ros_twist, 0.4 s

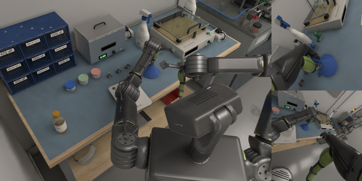R 360 37 317, 0 0 -100, 100 0 0, 96, tips 15 -35 108, 21 129 108, 4 128 110, -13 126 109, -30 120 89. L 726 145 94, 1 1 -100, -100 -1 -1, 10, tips 15 -32 124, 21 -57 126, 3 -57 126, -13 -52 121, -27 -53 109. Camera -297 184 1004, 65 3 -76, 10 -99 5

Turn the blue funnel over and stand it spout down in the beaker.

right_twist: {linear: {x: 0.011, y: 0.002, z: 0.003}, angular: {x: 0.03, y: -0.01, z: 0.00}}
right_gripper: {position: 0.096}
right_thumb: {thumb_x: -0.001, thumb_y: 0.013, thumb_z: 0.007}
right_index: {index_x: 0.000, index_y: -0.010, index_z: 0.005}
right_middle: {middle_x: 0.000, middle_y: -0.005, middle_z: 0.002}
right_ring: {ring_x: 0.000, ring_y: 0.003, ring_z: -0.003}
right_little: {little_x: 0.001, little_y: 0.004, little_z: -0.005}
left_twist: {linear: {x: -0.001, y: -0.001, z: 0.011}, angular: {x: 0.00, y: 0.00, z: 0.00}}
left_gripper: {position: 0.000}
left_thumb: {thumb_x: 0.000, thumb_y: 0.000, thumb_z: 0.000}
left_index: {index_x: 0.000, index_y: 0.000, index_z: 0.000}
left_middle: {middle_x: 0.000, middle_y: 0.000, middle_z: 0.000}
left_ring: {ring_x: 0.000, ring_y: 0.000, ring_z: 0.000}
left_little: {little_x: 0.000, little_y: 0.000, little_z: 0.000}
